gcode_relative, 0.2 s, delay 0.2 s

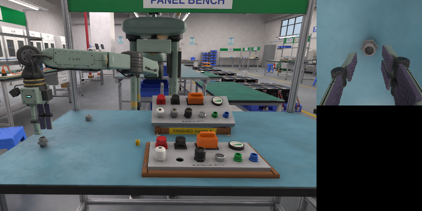R 763 -393 77, 0 1 -100, -100 1 0, 40. Base. Camera 1429 16 336, -97 1 -26, 1 100 1

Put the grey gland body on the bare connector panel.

G4 P0
